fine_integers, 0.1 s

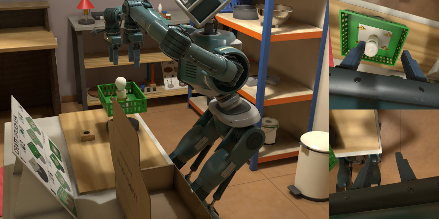R 379 -263 972, 1 0 -100, 11 -99 0, 44. L 364 36 1051, -1 -1 -100, 1 100 -1, 70. Base. Camera 783 1568 1522, -31 -87 -39, -94 34 0
37916,-26315,97174,31352,1798,174,4359,36436,3602,105073,-95,-31365,181,7032,0,0,0

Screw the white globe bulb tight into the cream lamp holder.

37920,-26320,97181,31348,1798,172,4359,32681,6091,105208,-88,-31313,142,7032,-4,0,0
